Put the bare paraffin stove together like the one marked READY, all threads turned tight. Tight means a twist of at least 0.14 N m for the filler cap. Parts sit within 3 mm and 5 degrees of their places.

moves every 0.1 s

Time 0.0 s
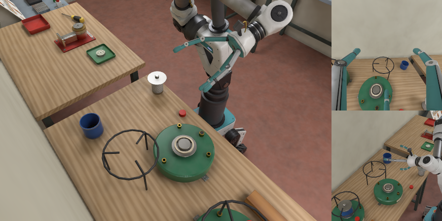C551 R527632395419545462476534591175t500404700i583548700m417548700e518589483

R501499501
B499502499
B497509497
B493518495
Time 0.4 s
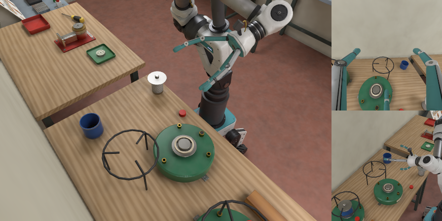C551 R527632395419545463477534591175t500404700i583548700m417548700e518589482

R504500497 B490527492
B486536490
B484544487
B481550485
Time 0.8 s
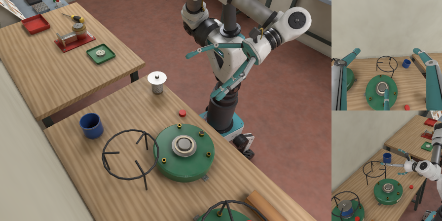C551 R537632385418545465479534592175t500404700i583548700m417548700e531590474

B479555483
B477560482
B476564481
B476566480
